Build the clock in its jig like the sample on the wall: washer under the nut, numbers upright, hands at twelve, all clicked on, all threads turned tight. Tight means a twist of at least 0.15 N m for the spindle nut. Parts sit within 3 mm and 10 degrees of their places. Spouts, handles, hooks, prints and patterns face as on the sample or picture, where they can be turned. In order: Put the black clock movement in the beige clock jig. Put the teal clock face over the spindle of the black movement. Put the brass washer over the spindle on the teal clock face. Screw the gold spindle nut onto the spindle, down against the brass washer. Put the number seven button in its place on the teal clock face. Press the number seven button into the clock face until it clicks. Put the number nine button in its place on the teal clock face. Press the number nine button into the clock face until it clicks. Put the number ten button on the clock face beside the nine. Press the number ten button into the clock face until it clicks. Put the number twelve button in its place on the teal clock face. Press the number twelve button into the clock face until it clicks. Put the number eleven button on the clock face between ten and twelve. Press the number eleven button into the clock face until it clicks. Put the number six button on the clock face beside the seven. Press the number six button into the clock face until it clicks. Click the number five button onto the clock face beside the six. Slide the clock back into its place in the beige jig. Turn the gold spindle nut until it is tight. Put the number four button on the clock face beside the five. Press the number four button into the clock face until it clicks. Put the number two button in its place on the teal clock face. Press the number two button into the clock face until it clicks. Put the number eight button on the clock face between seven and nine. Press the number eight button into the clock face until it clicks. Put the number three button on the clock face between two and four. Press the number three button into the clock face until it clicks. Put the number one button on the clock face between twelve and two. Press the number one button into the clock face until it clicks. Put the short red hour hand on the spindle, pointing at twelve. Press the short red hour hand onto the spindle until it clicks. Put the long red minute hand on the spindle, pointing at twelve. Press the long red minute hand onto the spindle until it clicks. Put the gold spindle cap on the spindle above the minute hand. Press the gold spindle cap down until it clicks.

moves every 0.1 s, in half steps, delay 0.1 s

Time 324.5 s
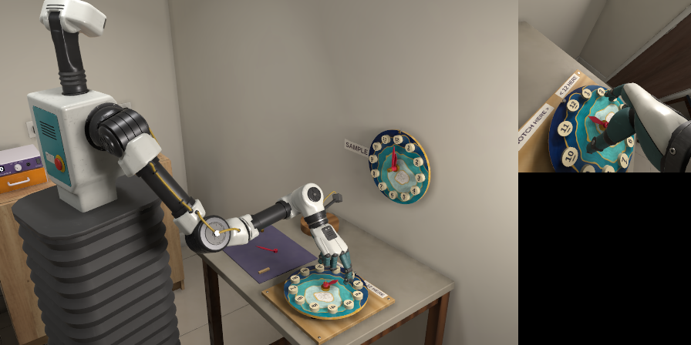C524 R549706545500600500558500419096t516488623i523604625m506605625r490540566l479539560e462663528

R489496503498500499500t500515501i501489500m500488500
R477496508498500501500t500514501m500488500
R467496513497500503500t500504500i500494499m500495500
R464496514496500505500t500502500i500499499m500495500
